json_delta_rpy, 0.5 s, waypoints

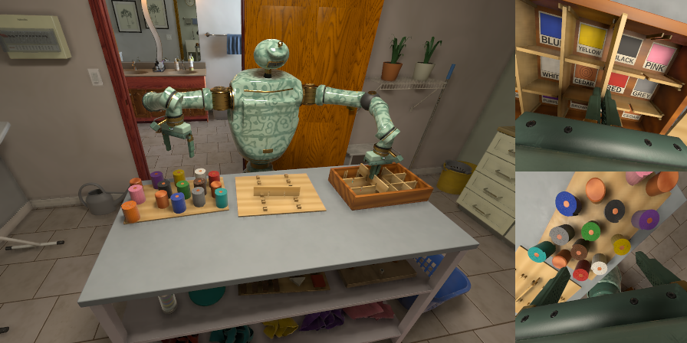R 371 -451 1032, -1 0 -100, -65 -76 1, 110. L 554 377 906, 0 0 -100, -6 -100 0, 4. Base. Camera 1300 -377 1492, -82 23 -53, 25 97 2

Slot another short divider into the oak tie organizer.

{"right": {"position": {"x": 0.1, "y": -0.1, "z": 0.0}}, "left": {"position": {"x": -0.4, "y": 0.0, "z": -14.3}, "grip": 0.00}, "base": {"forward": 0.1, "left": 0.0, "turn_left": 0.0}}
